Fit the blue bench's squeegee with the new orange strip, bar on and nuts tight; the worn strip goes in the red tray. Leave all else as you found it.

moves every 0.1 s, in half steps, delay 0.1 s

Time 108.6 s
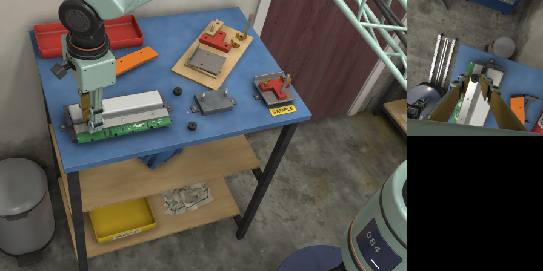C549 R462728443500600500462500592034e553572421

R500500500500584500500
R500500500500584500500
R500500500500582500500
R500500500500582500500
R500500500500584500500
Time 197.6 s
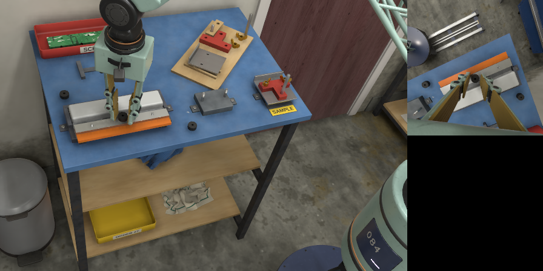C549 R481728451500600500400500504034e563562426

R500500500500416500500
R500500500500416500500
R500500500500416500500
R500500500500420500500
R500500500500428500500
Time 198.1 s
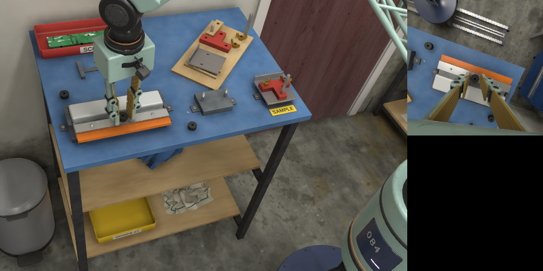C549 R481728451501600500425500434034e562562426

R500500500500442500485
R500500500500460500500
R500500500500478500500
hold
hold
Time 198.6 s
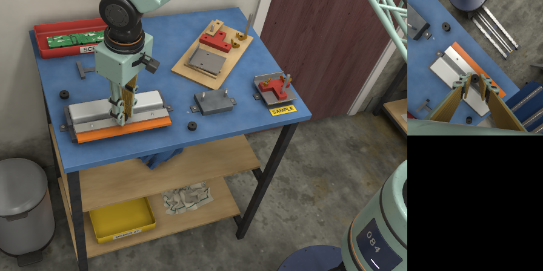C549 R481728451501600500450500413025e562562426

hold
R500500500500500500492
hold
hold
R500500500500508500500
R500500500500520500500
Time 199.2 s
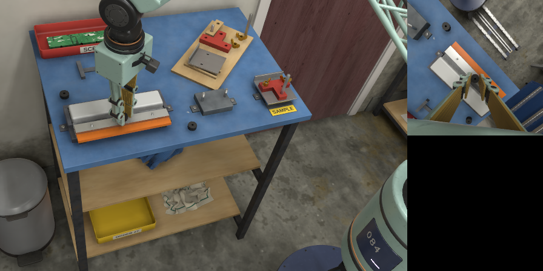C549 R481728451501600500450500414025e562562426

R500500500500540500500
R500500500500556500500
R500500500500572500500
R500500500500580500500
R500500500500582500500
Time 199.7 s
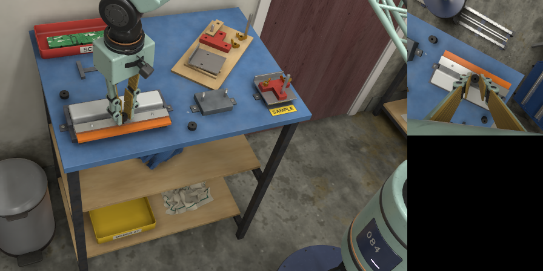C549 R481728451501600500416500446025e562562426

R500500500500584500500
R500500500500584500500
R500500500500584500500
R500500500500582500500
R500500500500584500500
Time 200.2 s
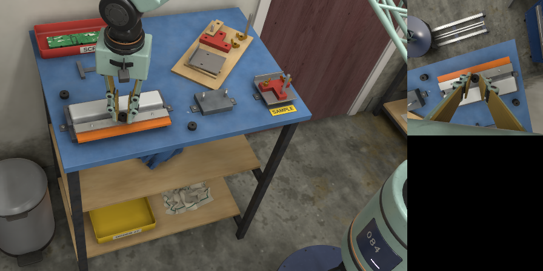C549 R481728451500600499402501520025e563562426

R500500500500584500500
R500500500500584500500
R500500500500582500500
R500500500500582500500
R500500500500584500500
